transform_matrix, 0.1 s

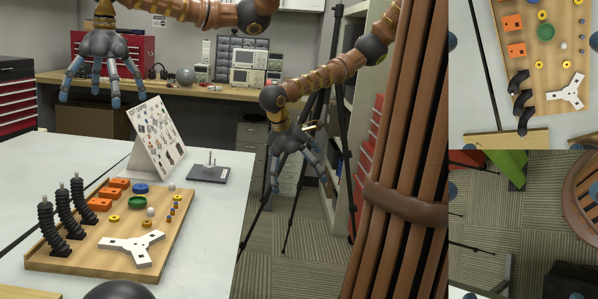R 358 12 888, 5 -51 -86, -13 85 -51, 195, tips 0 -110 179, 109 0 179, 0 109 179, -109 0 179. L 536 600 1115, 0 1 -100, 0 -100 -1, 195, tips 0 110 179, 110 0 179, 0 -110 179, -110 0 179. Base. Camera -601 901 1311, 81 -51 -28, -51 -86 7
right matrix: -0.990 -0.131 0.049 0.358 -0.138 0.848 -0.512 0.012 0.026 -0.514 -0.857 0.888; gripper: 0.195; thumb: 0.000 -0.110 0.179; index: 0.109 0.000 0.179; middle: 0.000 0.109 0.179; ring: -0.109 0.000 0.179
left matrix: 1.000 -0.001 0.002 0.536 -0.001 -1.000 0.005 0.600 0.002 -0.005 -1.000 1.115; gripper: 0.195; thumb: 0.000 0.110 0.179; index: 0.110 0.000 0.179; middle: 0.000 -0.110 0.179; ring: -0.110 0.000 0.179
base: 0.000 0.000 0.000

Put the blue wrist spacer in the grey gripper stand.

right matrix: -0.990 -0.132 0.049 0.360 -0.138 0.847 -0.514 0.014 0.027 -0.516 -0.856 0.888
left matrix: 1.000 0.000 0.001 0.538 0.000 -1.000 0.003 0.603 0.001 -0.003 -1.000 1.112
base: -0.013 -0.016 -0.013
